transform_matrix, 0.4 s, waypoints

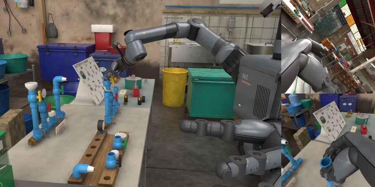R 634 -411 218, 65 -3 -76, -4 -100 0, 24, tips 16 26 123, 25 64 125, 6 68 124, -13 42 57. L 496 504 343, 100 0 7, 0 -100 1, 96, tips 17 13 122, 29 -106 123, 6 -107 125, -18 -107 121. Base. Camera 595 738 479, -11 -95 -29, -99 10 2
right matrix: 0.755 -0.043 0.655 0.634 -0.035 -0.999 -0.025 -0.411 0.655 -0.004 -0.756 0.218; gripper: 0.024; thumb: 0.016 0.026 0.123; index: 0.025 0.064 0.125; middle: 0.006 0.068 0.124; ring: -0.013 0.042 0.057
left matrix: -0.070 0.002 0.998 0.496 0.009 -1.000 0.002 0.504 0.997 0.010 0.070 0.343; gripper: 0.096; thumb: 0.017 0.013 0.122; index: 0.029 -0.106 0.123; middle: 0.006 -0.107 0.125; ring: -0.018 -0.107 0.121
base: 0.000 0.000 0.000

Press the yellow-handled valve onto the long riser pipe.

right matrix: 0.762 -0.043 0.646 0.642 -0.037 -0.999 -0.023 -0.412 0.647 -0.007 -0.763 0.207; gripper: 0.009; thumb: 0.020 0.052 0.114; index: 0.024 0.048 0.120; middle: 0.006 0.056 0.120
left matrix: -0.072 0.001 0.997 0.496 0.009 -1.000 0.002 0.503 0.997 0.009 0.072 0.344; index: 0.029 -0.106 0.124
